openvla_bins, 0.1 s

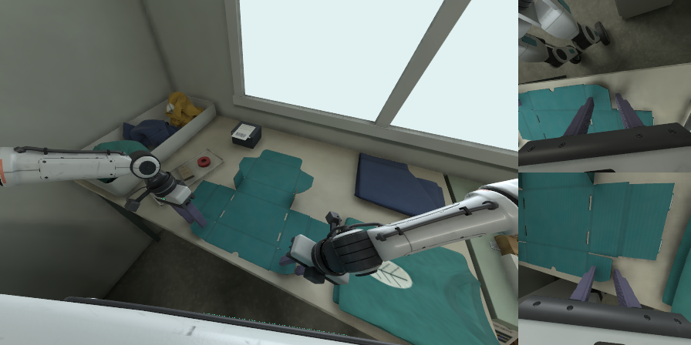R 93 272 503, -28 53 80, 87 50 -3, 43. L -216 166 594, 28 72 63, -87 -10 49, 52. Base. Head 7 49. Camera 579, 0 -66 -75

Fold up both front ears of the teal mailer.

124 124 127 127 129 127 85 132 127 124 129 127 129 93 128 128 128 128 128
